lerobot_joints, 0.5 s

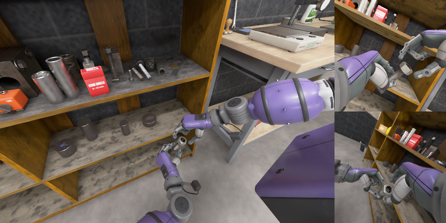R joints 60 94 -58 116 -18 15 88, 440 -291 645, 17 27 -95, 71 63 31, 30, tips 15 16 124, 15 79 125, 6 43 74, -10 40 66. L joints 61 -6 -85 71 -72 -55 162, 460 -267 585, 48 -81 -33, -86 -37 -35, 13, tips 14 -26 124, 23 -54 126, 7 -55 126, -11 -44 55. Torso joints 199. Head -36 42. Camera 215 -49 1084, 60 -44 -67, -59 -81 0
{"right_j1.pos": 59.9, "right_j2.pos": 94.0, "right_j3.pos": -57.9, "right_j4.pos": 116.2, "right_j5.pos": -17.8, "right_j6.pos": 15.1, "right_j7.pos": 88.0, "right_grip.pos": 31, "right_thumb_x.pos": 14.8, "right_thumb_y.pos": 15.6, "right_thumb_z.pos": 124.2, "right_index_x.pos": 14.9, "right_index_y.pos": 78.5, "right_index_z.pos": 125.0, "right_middle_x.pos": 6.1, "right_middle_y.pos": 43.2, "right_middle_z.pos": 74.5, "right_ring_x.pos": -10.0, "right_ring_y.pos": 40.4, "right_ring_z.pos": 66.1, "left_j1.pos": 60.9, "left_j2.pos": -5.7, "left_j3.pos": -84.9, "left_j4.pos": 71.1, "left_j5.pos": -72.4, "left_j6.pos": -55.3, "left_j7.pos": 162.1, "left_grip.pos": 14, "left_thumb_x.pos": 14.4, "left_thumb_y.pos": -26.2, "left_thumb_z.pos": 124.5, "left_index_x.pos": 23.0, "left_index_y.pos": -54.1, "left_index_z.pos": 125.8, "left_middle_x.pos": 7.0, "left_middle_y.pos": -54.6, "left_middle_z.pos": 125.8, "left_ring_x.pos": -10.7, "left_ring_y.pos": -43.6, "left_ring_z.pos": 55.3, "t1.pos": 199.4, "pan.pos": -36.2, "tilt.pos": 42.1}

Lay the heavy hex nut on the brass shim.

{"right_j1.pos": 59.3, "right_j2.pos": 92.7, "right_j3.pos": -57.7, "right_j4.pos": 115.3, "right_j5.pos": -18.8, "right_j6.pos": 14.8, "right_j7.pos": 88.1, "right_grip.pos": 27, "right_thumb_x.pos": 14.8, "right_thumb_y.pos": 19.6, "right_thumb_z.pos": 124.2, "right_index_x.pos": 14.9, "right_index_y.pos": 75.0, "right_index_z.pos": 125.0, "right_middle_x.pos": 6.1, "right_middle_y.pos": 43.2, "right_middle_z.pos": 74.6, "right_ring_x.pos": -10.0, "right_ring_y.pos": 40.4, "right_ring_z.pos": 66.4, "left_j1.pos": 60.9, "left_j2.pos": -5.6, "left_j3.pos": -84.9, "left_j4.pos": 71.3, "left_j5.pos": -72.4, "left_j6.pos": -55.3, "left_j7.pos": 162.0, "left_grip.pos": 0, "left_thumb_x.pos": 19.0, "left_thumb_y.pos": -55.2, "left_thumb_z.pos": 114.4, "left_index_x.pos": 21.1, "left_index_y.pos": -42.5, "left_index_z.pos": 121.3, "left_middle_x.pos": 5.3, "left_middle_y.pos": -41.6, "left_middle_z.pos": 118.8, "left_ring_x.pos": -10.8, "left_ring_y.pos": -43.7, "left_ring_z.pos": 55.3, "t1.pos": 199.5, "pan.pos": -36.2, "tilt.pos": 42.1}
